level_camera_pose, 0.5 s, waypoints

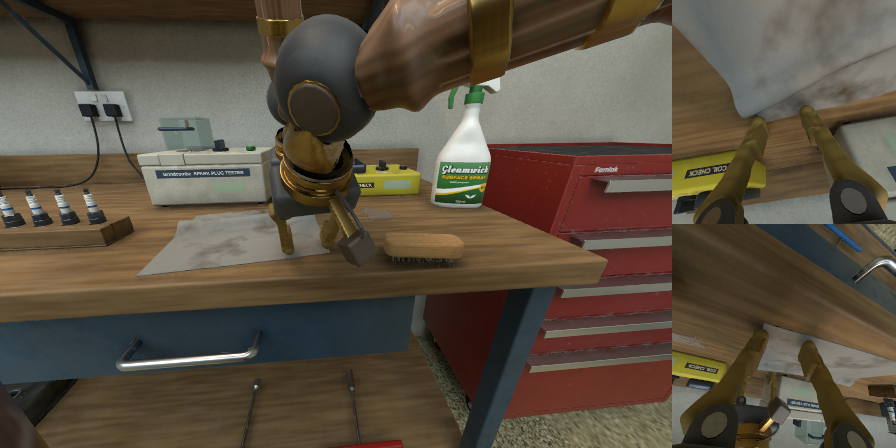R -42 140 299, -18 81 56, -95 0 -30, 40. L -83 140 491, -8 88 47, -99 0 -17, 40. Camera 1020, 0 37 93, 100 1 0
R490535325482581556405500470040 L479535373492588547401500483040

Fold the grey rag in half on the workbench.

R490536325482581556405500470040 L479536373492588547401500483040
